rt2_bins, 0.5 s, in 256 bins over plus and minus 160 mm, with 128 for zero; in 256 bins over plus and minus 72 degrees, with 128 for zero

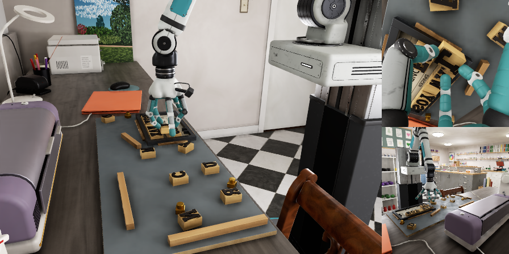R 518 -49 84, 0 1 -100, 96 -28 -1, 41, tips 0 -28 146, 104 -34 136, 17 24 147, -16 22 146, -108 -35 134. Base. Camera 622 858 436, -18 -91 -37, -98 19 1

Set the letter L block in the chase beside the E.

0 111 58 119 127 127 135 213 128 128 128 128 128 128 128 128 128 128 128 128 128 128 128 128 128 128
